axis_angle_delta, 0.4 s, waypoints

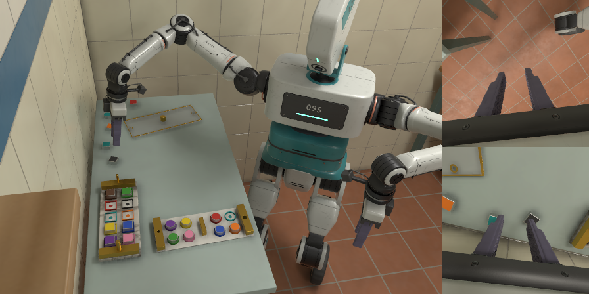R 282 -656 77, 9 -11 -99, 80 60 1, 44. L 449 210 113, 0 0 -100, -100 3 0, 38. Base. Camera 1256 33 1014, -73 -22 -64, -32 94 5

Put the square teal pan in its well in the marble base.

right position: -1.7 -5.7 -2.6; rotation: -0.14 -0.06 -0.99 9.9; gripper: 4.5
left position: 0.0 0.0 0.0
base: 0.0 0.0 0.0
